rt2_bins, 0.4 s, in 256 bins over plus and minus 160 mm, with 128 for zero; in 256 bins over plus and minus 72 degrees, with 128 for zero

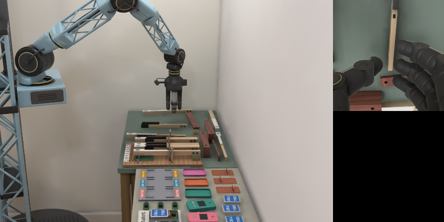R 733 14 122, 2 6 -100, 32 95 6, 16, tips 0 -21 176, 30 18 178, 0 18 178, -30 18 178. Camera 6 -2009 833, 30 90 -32, 95 -32 0

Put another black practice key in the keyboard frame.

0 129 136 92 128 128 128 228 128 128 128 128 128 128 128 128 128 128 128 128
